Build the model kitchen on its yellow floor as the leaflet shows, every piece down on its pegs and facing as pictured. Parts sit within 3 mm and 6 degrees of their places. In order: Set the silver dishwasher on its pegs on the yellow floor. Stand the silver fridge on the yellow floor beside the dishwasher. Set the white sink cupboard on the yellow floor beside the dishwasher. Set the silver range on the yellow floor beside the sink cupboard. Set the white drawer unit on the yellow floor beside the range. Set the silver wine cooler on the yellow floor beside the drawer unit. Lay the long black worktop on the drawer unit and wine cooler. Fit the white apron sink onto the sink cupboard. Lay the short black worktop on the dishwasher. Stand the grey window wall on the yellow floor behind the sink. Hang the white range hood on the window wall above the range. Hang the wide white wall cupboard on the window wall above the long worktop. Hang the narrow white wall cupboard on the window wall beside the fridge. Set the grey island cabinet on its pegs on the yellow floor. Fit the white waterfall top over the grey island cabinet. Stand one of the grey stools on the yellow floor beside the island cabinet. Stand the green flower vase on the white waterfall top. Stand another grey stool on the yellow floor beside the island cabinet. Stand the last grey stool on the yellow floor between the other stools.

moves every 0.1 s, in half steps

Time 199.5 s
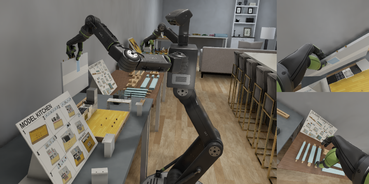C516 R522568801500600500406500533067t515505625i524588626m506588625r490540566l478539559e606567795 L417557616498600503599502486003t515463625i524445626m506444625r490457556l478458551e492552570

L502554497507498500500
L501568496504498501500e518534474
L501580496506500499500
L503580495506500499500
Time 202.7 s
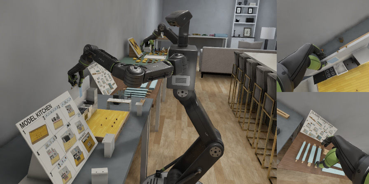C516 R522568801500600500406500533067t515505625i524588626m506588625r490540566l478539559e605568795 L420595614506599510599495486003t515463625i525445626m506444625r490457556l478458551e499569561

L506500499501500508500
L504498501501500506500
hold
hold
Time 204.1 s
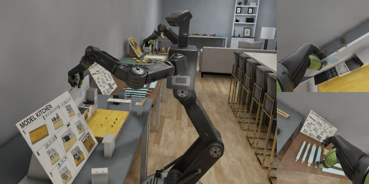C516 R522568801500600500406500533067t515505625i524588626m506588625r490540566l478539559e605568795 L419595612501599511599500487003t516463625i525445626m507444625r490457556l478458551e501569558

L502500497496500502500
L503502502493500503500
L504502508492500501500
L504502512492500501500
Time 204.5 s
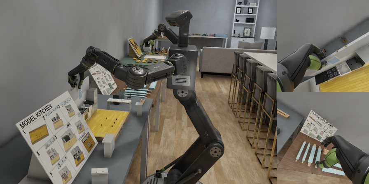C516 R522568801500600500406500533067t515505625i524588626m506588625r490540566l478539559e605568795 L420596612500600506599500487003t516463625i525445626m507444625r490457556l478458551e501570559

L504504512491500503500
L505506511492500501500
L506508509492500501500
L505510506
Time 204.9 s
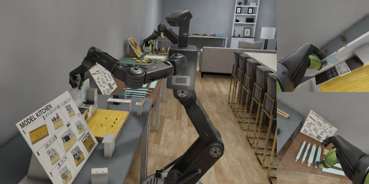C516 R522568801500600500406500533067t515505625i524588626m506588625r490540566l478539559e605568795 L420598614499600499599501487003t516463625i525445626m507444625r490457556l478458551e499570560

L504512505497500500500
L502512501
L503508500t504483494i496512496
hold
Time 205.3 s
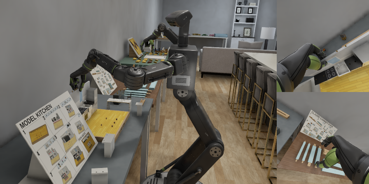C516 R522568801500600500406500533067t515505625i524588626m506588625r490540566l478539559e605568795 L420601615499600498599501487003t516463625i525446626m507444625r490457556l478458551e499571561

hold
L501500498t502491498i498506498m500503499
Lt500499500i501500500m500501500
Lt500502500i501498500m500498500
Lt500504500i501495500m500496500
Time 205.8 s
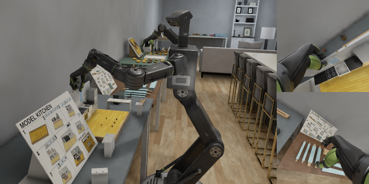C516 R522568801500600500406500533067t515505625i524588626m506588625r490540566l478539559e604568795 L420601615499600498599501487005t515464625i525445626m507444625r490457556l478458551e499571561

Lt500509499i500493498m500490499r500501502l500501502
Li499490499m500492500r501503503l500501504
Lt500504499i499493499m500495500r500501505l500501503
Lr500501503l501502504
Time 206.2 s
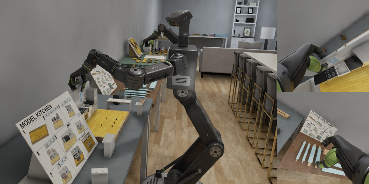C516 R522568801500600500406500533067t515505625i524588626m506588625r490540566l478539559e604568795 L420601615499600498599501487021t515472625i525436625m507435625r490459558l478459554e499571561

Lt500499500i499500500r500499505l501502503
Lr500501505l501501504
Ll501500502
Lr500500502l500500502
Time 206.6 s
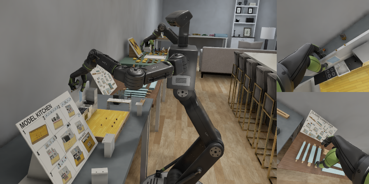C516 R522568801500600500406500533067t515505625i524588626m506588625r490540566l478539559e605568795 L420601615499600498599501487022t515472624i524435625m507435625r490459564l479461558e499571561

Lr500500501
L501496498t500512500i500488500m499488500l500500501
L501490498t500513500i500487500m499487500
L503478500
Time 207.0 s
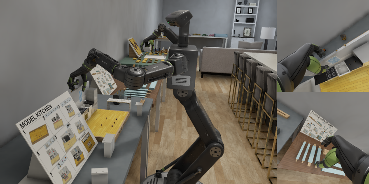C516 R522568801500600500406500533067t515505625i524588626m506588625r490540566l478539559e605568795 L420600615499600498599501487043t515482625i524424625m506424625r490460566l478461560e499571561

L504462498m500496500
L502444497
L502426497
L506424487500494500500e496466502
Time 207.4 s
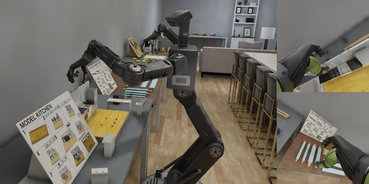C516 R522568801500600500406500533067t515505625i524588626m506588625r490540566l478539559e605568795 L420587615499600498599501487047t515484624i524422625m506422625r490460566l478461560e497567562

L513438468500488500500
L520464440500480500500
L529496416500470500500
L536518399502464501500
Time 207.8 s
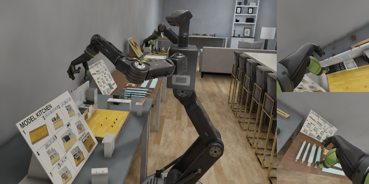C516 R522568801500600500406500533067t515505625i524588626m506588625r490540566l478539559e605568795 L425582601499600498600501506047t515485624i524422625m506422625r490460566l478461560e502563557

L539530388502460501500
L540536384500458500500
L540538384500458500500
L541538385499458502500
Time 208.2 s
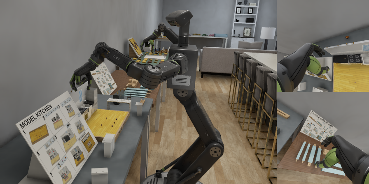C516 R523568801500600500406500533067t515505625i524588626m506588625r490540566l478539559e605568795 L434590575499600499593502537047t515485624i524422625m506422625r490460566l478461560e517565546

L542536383499458502500
L541536385500458500500
L541536385500456500500
L541538385500456500500
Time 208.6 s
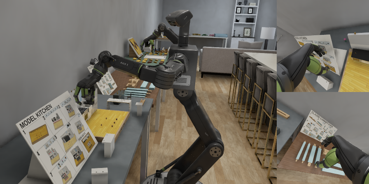C516 R523568801500600500406500533067t515505625i524588626m506588625r490540566l478539559e605568795 L441598553498600498579502562047t515485624i524422625m506422625r490460566l478461560e531564539

L540538384497458500500
L540538384497458500500
L540538387499458502500
L540538387499458502500
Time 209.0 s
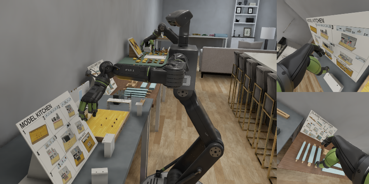C516 R523568801500600500406500533067t515505625i524588626m506588625r490540566l478539559e605568795 L450607527499600497555503584047t515485624i524422625m506422625r490460566l478461560e541561536

L540536387497458500500
L540536387497458500500
L537538387500458500500
L538536385500456500500
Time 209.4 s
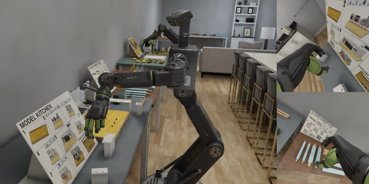C516 R523568801500600500406500533067t515505625i524588626m506588625r490540566l478539559e605568795 L460616499499600497521503598047t515485624i524422625m506422625r490460566l478461560e542561536

L540536387497456500500
L537538394497460500500
L531542407497466500500
L524538431497474500500
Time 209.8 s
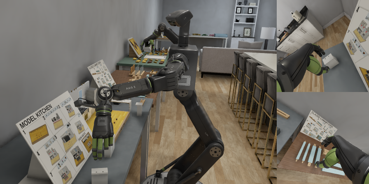C516 R523568801500600500406500533067t515505625i524588626m506588625r490540566l478539559e605568795 L468625476500600496492504600047t515485624i524422625m506422625r490460566l478461560e535566538

L516532455497482500500
L506524477498490499500
L500514493e483504507
L499504502
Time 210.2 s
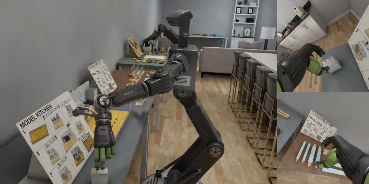C516 R523568801500600500406500533067t515505625i524588626m506588625r490540566l478539559e605568795 L469631471501600496486504599047t515485624i524422625m506422625r490460566l478461560e529569540

L502498501
hold
hold
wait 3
L498498506
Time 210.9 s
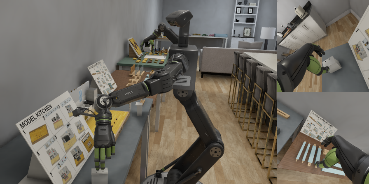C516 R523568801500600500406500533067t515505625i524588626m506588625r490540566l478539559e605568795 L469631471501600495486505599047t515485624i524422625m506422625r490460566l478461560e529569540

hold
hold
hold
L500504500t500494500i500504500m500504500
L498512499499498502500i500505500
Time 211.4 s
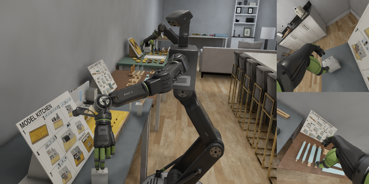C516 R523568801500600500406500533067t515505625i524588626m506588625r490540566l478539559e605568795 L469631472501600495486505599046t515484624i524423625m506423625r490460566l478461560e529569540

L498524499t500494500m500505500
L498530499t500496500i500504500m500505500
L498526499t500496500i500504500m500505500
L500516500t500496500i500504500m500505500
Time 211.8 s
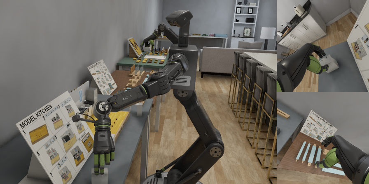C516 R523568801500600500406500533067t515505625i524588626m506588625r490540566l478539559e605568795 L468637471500600495485505599033t515477624i524429625m506429625r490460566l478461560e526572541

L502508501t500496500i500504500m500504500
Lt499501500i500504500m500499500
Lt500499500i500499500m500501500
L499498502t500490498i499502499m500504499r500500499l500500499
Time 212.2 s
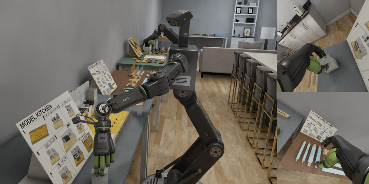C516 R523568801500600500406500533067t515505625i524588626m506588625r490540566l478539559e605568795 L469638471500600495485505599031t515477625i524431625m506431625r490460566l478461560e526572542

Lt501481495i499506498m500508497r500500497l501500497
Lt502477493i499510497m500510496
Lt502479494i499510498r500500497l501499497
Li499511498m499511497r500500497l501499497
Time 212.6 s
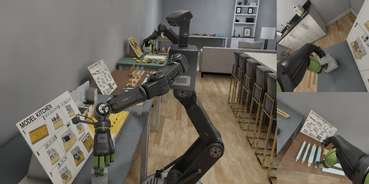C516 R523568801500600500406500533067t515505625i524588626m506588625r490540566l478539559e605568795 L468638471500600495485505599027t515474624i524431625m507432625r490460563l479461557e526572542

hold
Lr500500497l500500498
Ll500500498
Lm500510496r500499497l500500498
hold
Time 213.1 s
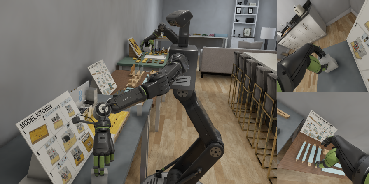C516 R523568801500600500406500533067t515505625i524588626m506588625r490540566l478539559e605568795 L468638471500600495485505599027t515474624i524432625m506432625r490459558l479460553e526572542

L502496501
L502490501r499499498l500499499
L502482501
L500464503
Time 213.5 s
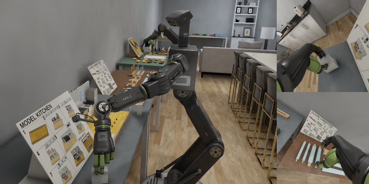C516 R523568801500600500406500533067t515505625i524588626m506588625r490540566l478539559e605568795 L468636471500600495485505599027t515474624i524432625m506432625r490458556l478459552e527572541

L502444501
L502424501r500499499l500499499
L500412503
L496408512500504500500
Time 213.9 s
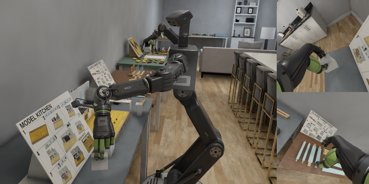C516 R523568801500600500406500533067t515505625i524588626m506588625r490540566l478539559e605568795 L469622471500600495485505599027t515474624i524432625m506432625r490458556l478458551e530567539

L487412525502510501500
L478424546500518500500
L467434565500524500500
L458442585501532498500
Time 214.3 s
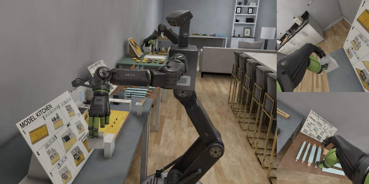C516 R523568801500600500406500533067t515505625i524588626m506588625r490540566l478539559e605568795 L464605481499600495498505600027t515474624i524432625m506432625r490457556l478458551e535563538

L451446598501538498500
L449448601500540500500
L449450601502540501500
L448450603502540501500
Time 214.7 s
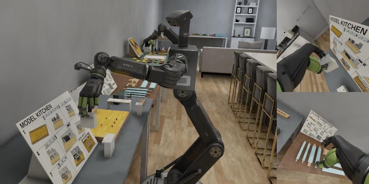C516 R523568801500600500406500533067t515505625i524588626m506588625r490540566l478539559e605568795 L451592505498600495531505595027t515474624i524432625m506432625r490457556l478458551e536562537

L449450601501540498500
L447450600501538498500
Re502500501 L446450602502540501500e461492514
L449450601502540501500
